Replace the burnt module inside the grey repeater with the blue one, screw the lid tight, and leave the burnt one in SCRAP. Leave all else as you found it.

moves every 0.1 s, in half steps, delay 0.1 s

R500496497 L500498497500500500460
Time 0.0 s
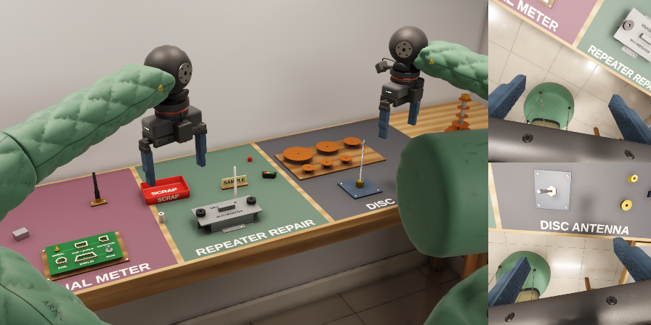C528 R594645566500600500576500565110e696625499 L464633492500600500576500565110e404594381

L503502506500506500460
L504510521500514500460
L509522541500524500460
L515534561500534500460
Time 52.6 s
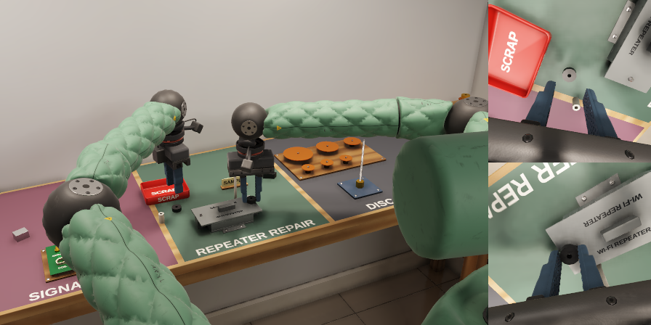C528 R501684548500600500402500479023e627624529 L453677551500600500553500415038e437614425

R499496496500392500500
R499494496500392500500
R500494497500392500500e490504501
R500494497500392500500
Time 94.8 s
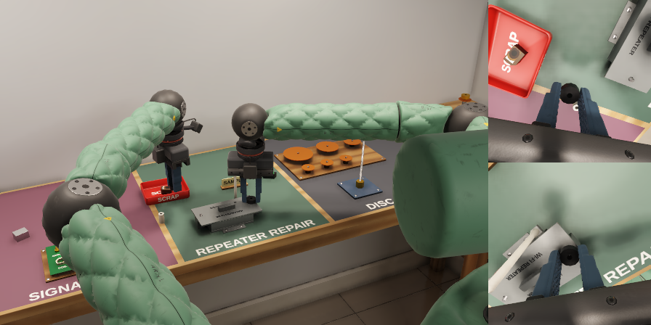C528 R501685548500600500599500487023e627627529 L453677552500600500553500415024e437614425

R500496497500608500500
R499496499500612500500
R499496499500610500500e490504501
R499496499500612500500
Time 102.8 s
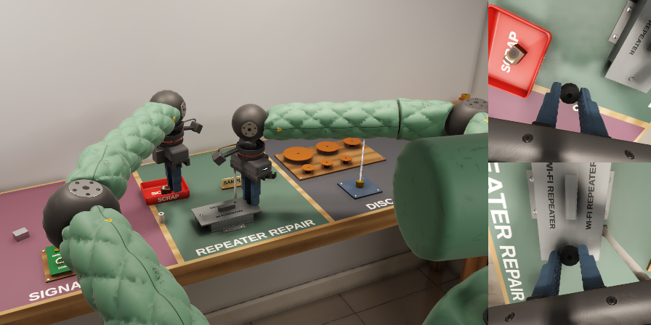C528 R501685548500600500448500586024e627624529 L453677552500600500553500415024e437614425

R500496497500566500500
hold
hold
hold
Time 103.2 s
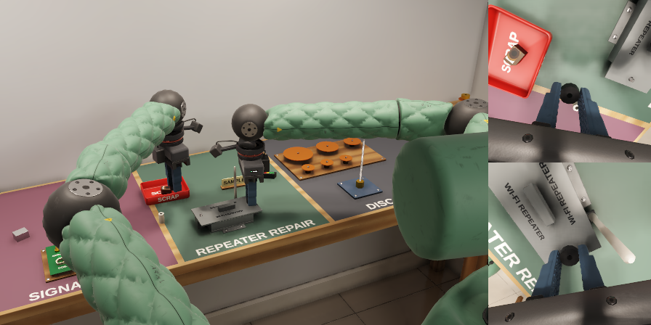C528 R501685548500600500485500599024e627625529 L453677552500600500553500415024e437614425

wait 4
R500494497500500500510
R500494497500500500509
hold
hold
R500498497500476500500e483502503
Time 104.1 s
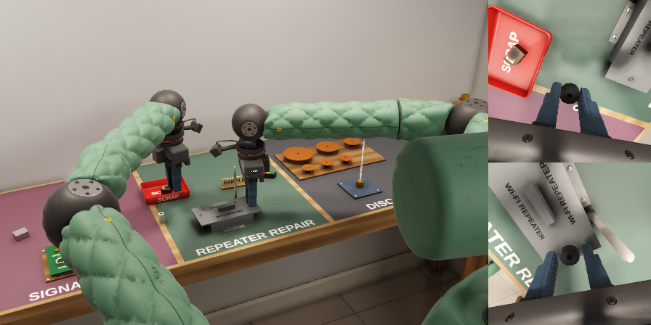C528 R501685548500600500485500599033e627625529 L453677552500600500553500415024e437614425

R500498497500434500500
R500496497500404500500
R501496499500394500500
R500496497500394500500e486508503
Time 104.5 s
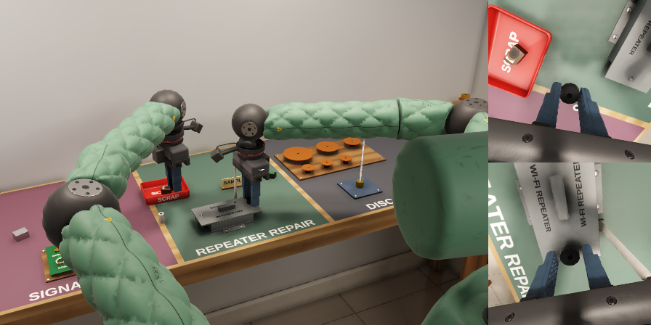C528 R501685548500600500446500584033e627625529 L453677552500600500553500415024e437614425

R500496497500394500500
R499496499500392500500
R500498497500394500500e490508501
R500496497501392501500
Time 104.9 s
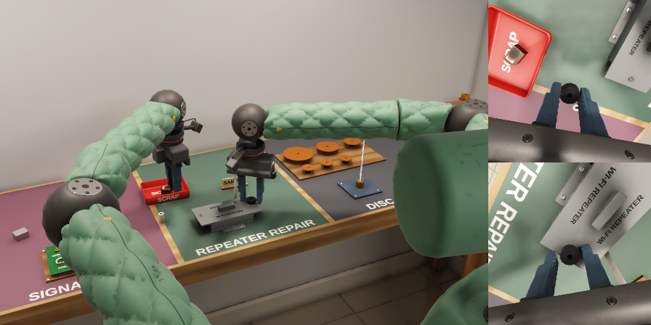C528 R502685548500600499402500520033e627626529 L453677552500600500553500415024e437614425

R500494497501392501500
R500496497500396500500
R500496497500392500500e486508503
R499496499500392500500
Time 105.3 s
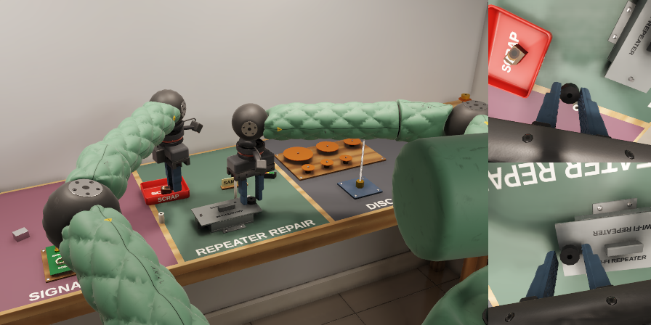C528 R502685548500600500418500443033e627626529 L453677552500600500553500415024e437614425

R499496499500392500500
R500498497500394500500e490506501
R500496497500392500500
R500494497500394500500
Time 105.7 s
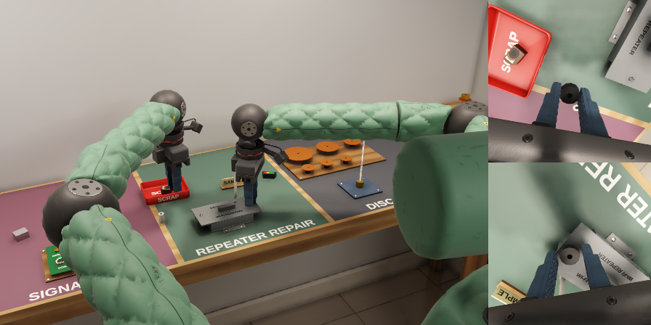C528 R501685548500600500485500401033e627626529 L453677552500600500553500415024e437614425

R500496497500394500500
R500498497500394500500e493506501
R500496497500392500500
R500496497500392500500
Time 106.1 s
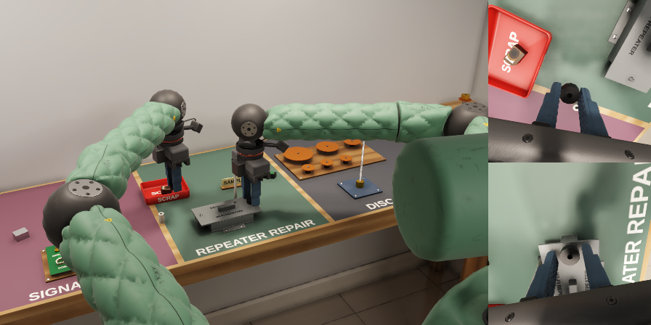C528 R501685548500600500560500420033e627627529 L453677552500600500553500415024e437614425

R500498497500392500500
R500496497500392500500e490504501
R500496497500394500500
R500496497500416500500
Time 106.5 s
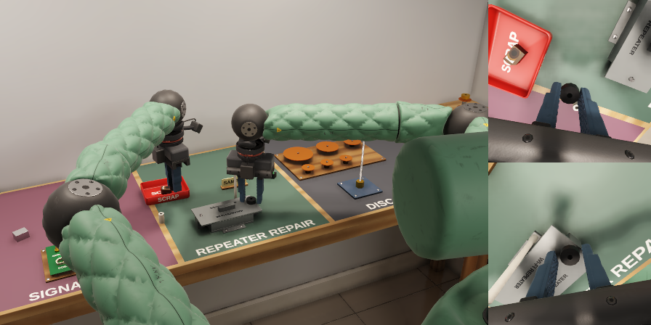C528 R501685548500600500599500487033e627627529 L453677552500600500553500415024e437614425

R500496497500458500500
hold
hold
R500496497500500500467
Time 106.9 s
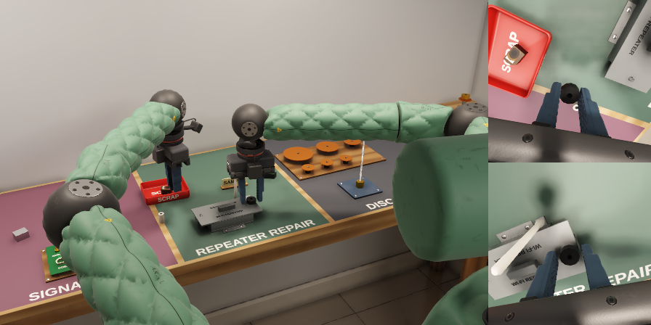C528 R501685548500600500597500526033e627627529 L453677552500600500553500415024e437614425

hold
hold
hold
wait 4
R500496497500546500500
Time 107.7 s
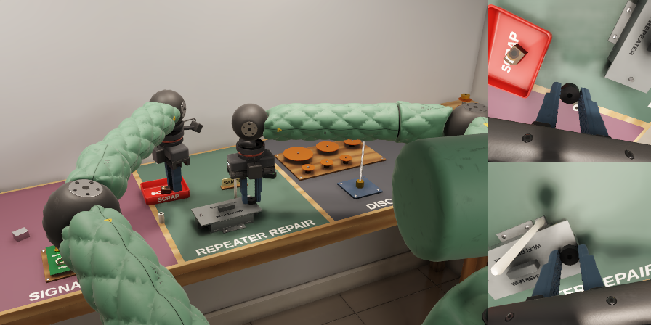C528 R501685548500600500597500526023e627627529 L453677552500600500553500415024e437614425

R500496497500594500500
R500496497500610500500e486504503
R500496497500612500500
R500496497500612500500
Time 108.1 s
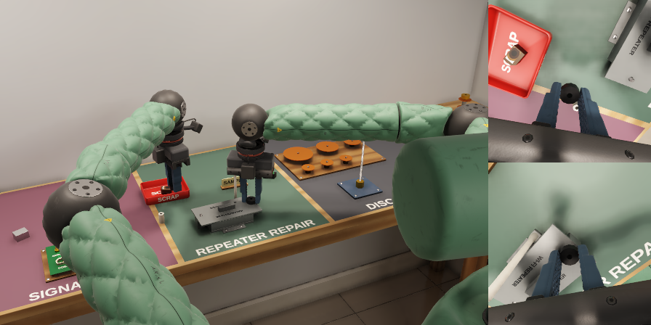C528 R501685548500600500596500472023e627627529 L453677552500600500553500415024e437614425

R500496497500614500500e487500501
R500496497500610500500
R500496497500610500500
R500496497500612500500
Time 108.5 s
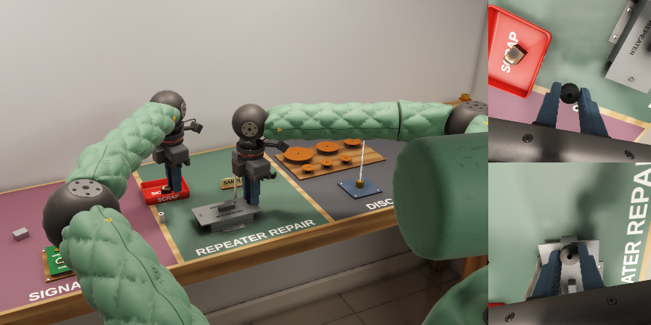C528 R501685548500600500544500410023e627626529 L453677552500600500553500415024e437614425

R500496497500610500500e483502503
R500496497500610500500
R500496497500612500500
R500496497500610500500
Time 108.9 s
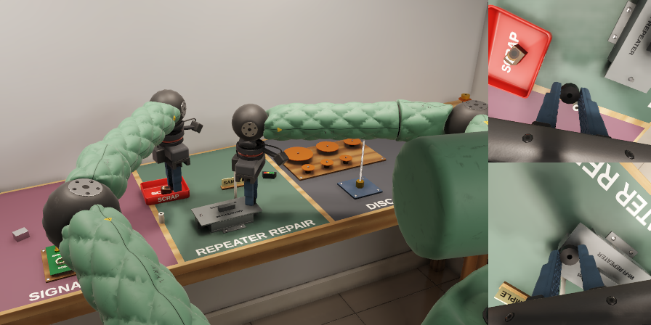C528 R501685548500600500462500408023e627626529 L453677552500600500553500415024e437614425

R500496497500612500500e483502503
R500496497500612500500
R500496497500610500500
R500496497500612500500e490504501
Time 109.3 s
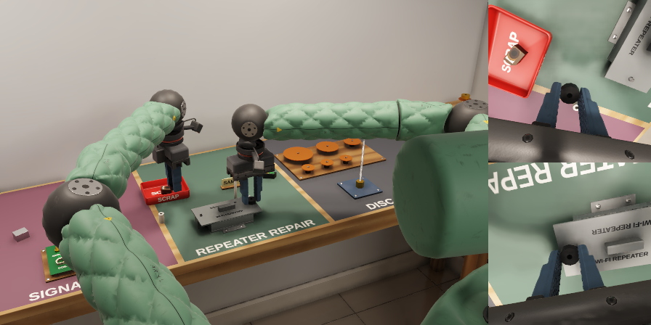C528 R501685548500600500406500466023e627625529 L453677552500600500553500415024e437614425

R500496497500606500500
R500496497500584500500
R500496497500562500500
R500496497500548500500
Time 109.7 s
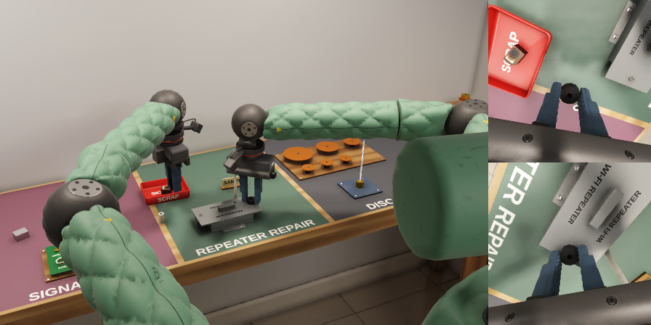C528 R501685548500600500408500540023e627625529 L453677552500600500553500415024e437614425

R500496497500546500500e490500501
R500496497500536500500
R500496497500526500500
R500496497500494500500
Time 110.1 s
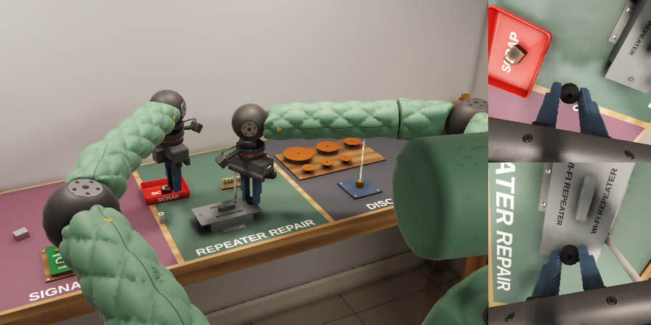C528 R501685548500600500425500566024e627624529 L453677552500600500553500415024e437614425

hold
L501496496
hold
hold
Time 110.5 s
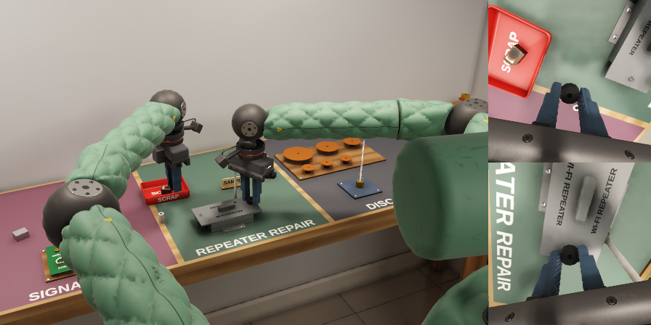C528 R501685548500600500424500565023e627625529 L453677552500600500553500415024e437614424

R500496497500512500500
R500496497500526500500
R500496497501534499500
R500496497501534499500
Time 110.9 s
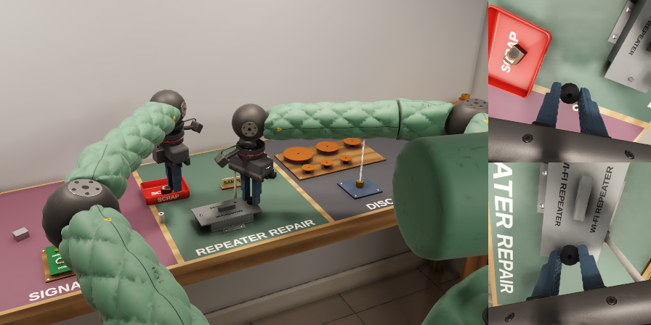C528 R501685548500600500429500570024e627625529 L453677551500600500553500415024e437614424

R500496497500522500500
hold
hold
R501496499500502500514
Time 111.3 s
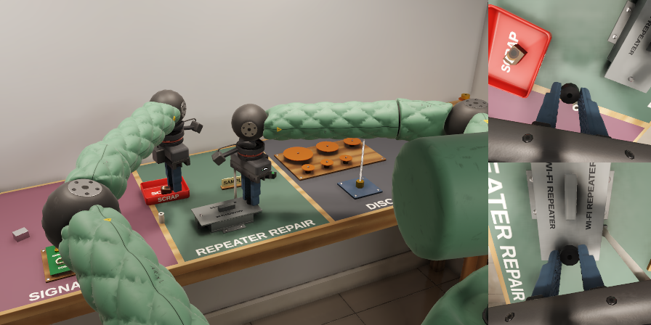C528 R501685548500600500440500580024e627625529 L453677551500600500553500415024e437614424

hold
hold
hold
hold
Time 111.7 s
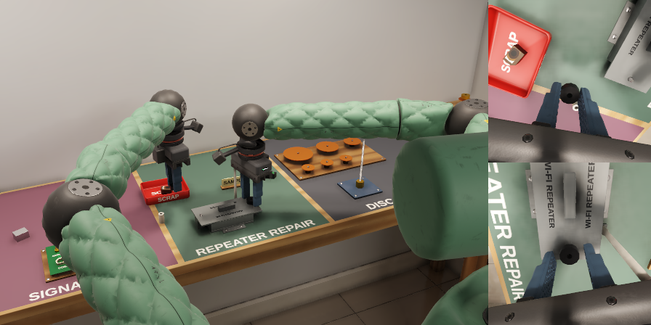C528 R502685548500600500441500581038e627625529 L453677551500600500553500415024e437614424

hold
R501478496 L512498483500496500500
R509460497 L526498469500490500500
R532444502503498500500 L543498453500482500500
R556440507e540484492 L555500442500476500500
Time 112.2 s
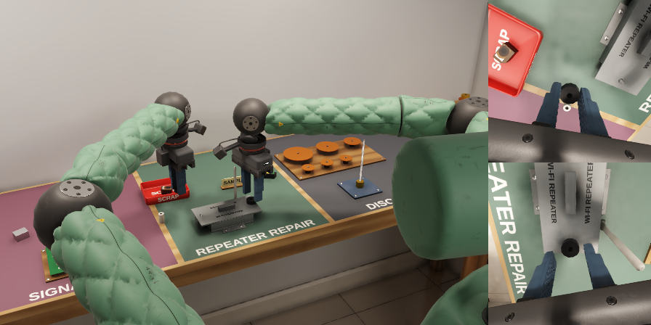C528 R503680548500600500441500581038e628624529 L457677548500600500557500418024e435613422

R573446510500496500500e555486488 L560506439500474500500
R575458511 L552512444499474499500
R562468510 L536522460499478499500
R540476503 L520522478499486499500
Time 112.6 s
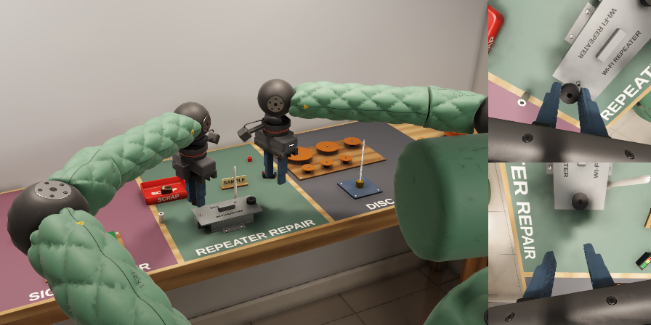C528 R519670551500600500439499580038e641620526 L469680536500600500572500430024e428610416

R520486500 L509514489
hold
hold
hold
hold
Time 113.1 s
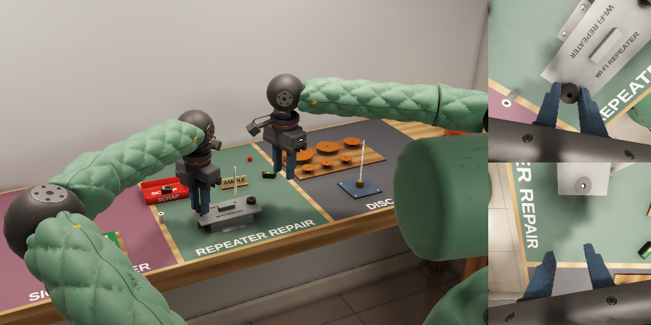C528 R522668551500600500439500579038e646620525 L470683534500600500574499433024e427611415

L500500497
L499506499
L499508499
L500504497
